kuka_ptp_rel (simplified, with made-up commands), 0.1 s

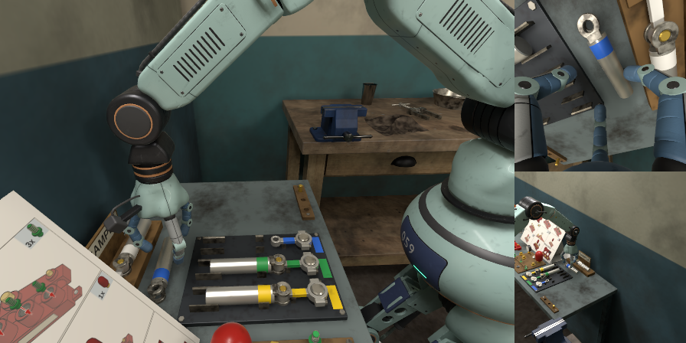R joints -3 43 80 0 50 59, 576 27 69, 0 0 -100, 56 -83 0, 65, tips 0 -41 147, 35 20 146, -35 20 146. Torso joints 278. Base. Camera 422 414 432, -3 -88 -48, -100 4 -1

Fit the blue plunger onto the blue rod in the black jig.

PTP_REL {A1 -0.07, A2 0.30, A3 -0.05, A4 -0.02, A5 -0.25, A6 0.08}
GRIP(65.3)
